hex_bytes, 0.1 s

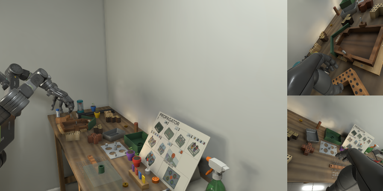R -483 429 1395, 0 100 0, 100 0 8, 96, tips 15 -12 123, 21 106 124, 4 106 125, -13 107 122, -28 104 102. L -640 625 1924, 0 100 0, -100 0 10, 43, tips 15 -18 124, 24 -75 125, 6 -76 125, -10 -40 66, -22 -39 60. Base. Camera 713, 0 25 97, 100 1 0

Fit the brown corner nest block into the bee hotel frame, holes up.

80080080080080080000080080080080080080080080080080080080080080080080B7F983F8008008008D8800800800800800800800800800800800800800800800800800800
